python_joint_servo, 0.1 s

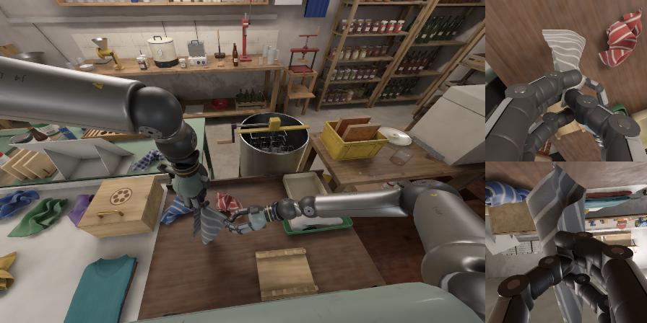R joints 60 49 -110 106 0 22 -44, 399 13 148, 0 95 -31, -100 0 0, 0, tips 0 -3 145, 23 -2 144, 0 11 148, -23 -3 145. L joints 123 27 -110 128 -69 21 -21, 398 93 341, -1 0 -100, 86 -50 -1, 0, tips 0 7 145, 23 5 144, 0 -10 149, -23 4 144. Torso joints 851. Base. Camera 135 -10 778, 68 -7 -73, -11 -99 0
right.servo_j([1.040, 0.855, -1.921, 1.850, 0.002, 0.383, -0.776])
right.gripper.move(0.000)
right.move_thumb(0.000, -0.003, 0.145)
right.move_index(0.023, -0.002, 0.144)
right.move_middle(0.000, 0.011, 0.148)
right.move_ring(-0.023, -0.003, 0.145)
left.servo_j([2.141, 0.470, -1.912, 2.228, -1.205, 0.360, -0.363])
left.gripper.move(0.000)
left.move_thumb(0.000, 0.007, 0.145)
left.move_index(0.023, 0.005, 0.144)
left.move_middle(0.000, -0.010, 0.149)
left.move_ring(-0.023, 0.004, 0.144)
torso.move(0.851)
base.move(0.000, 0.000, 0.000)

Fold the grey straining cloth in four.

right.move_thumb(0.000, 0.008, 0.140)
right.move_index(0.023, -0.001, 0.145)
right.move_middle(0.000, 0.000, 0.144)
right.move_ring(-0.023, -0.004, 0.144)
left.move_thumb(0.000, -0.004, 0.140)
left.move_index(0.023, 0.006, 0.144)
left.move_middle(0.000, 0.003, 0.144)
